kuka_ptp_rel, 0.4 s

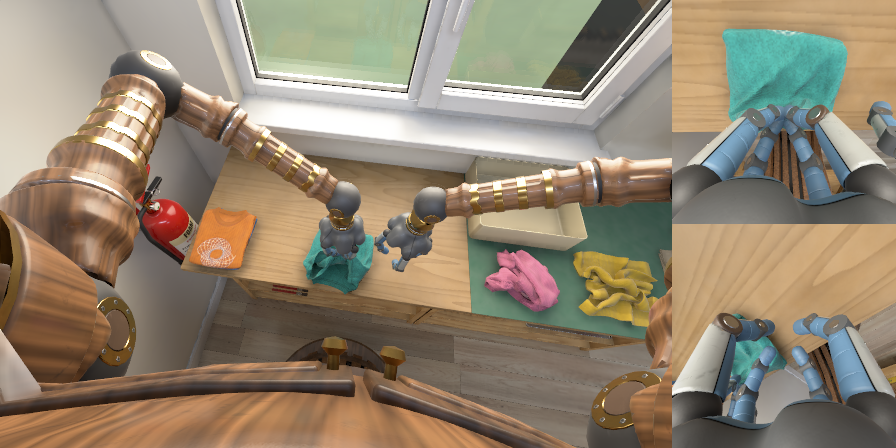R joints 40 81 -130 117 60 -54 -90, 481 -118 939, 0 11 -99, -100 0 0, 43, tips 0 -32 179, 31 0 179, 0 31 179, -31 0 179. L joints 25 81 -130 115 61 -59 -124, 466 50 937, 1 0 -100, 70 -71 1, 2, tips 0 10 179, 8 -1 180, 0 -11 180, -12 -2 181. Torso joints 564. Base. Camera 102 9 1790, 46 7 -88, 15 -99 0

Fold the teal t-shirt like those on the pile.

L: PTP_REL {A1 0.14, A2 0.75, A3 0.61, A4 0.07, A5 1.07, A6 -0.08, A7 -0.72}
L: GRIP(0.0)
